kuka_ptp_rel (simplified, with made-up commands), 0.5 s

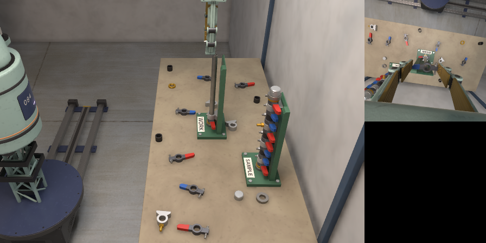R joints 0 37 90 0 54 -1, 858 -6 397, -1 0 -100, -1 100 0, 88. Torso joints 159. Base. Camera 777 -1170 977, -1 78 -63, 100 1 -1

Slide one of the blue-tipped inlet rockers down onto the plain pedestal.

PTP_REL {A1 0.07, A2 1.18, A3 -2.27, A4 0.04, A5 1.01, A6 0.42}
GRIP(82.4)
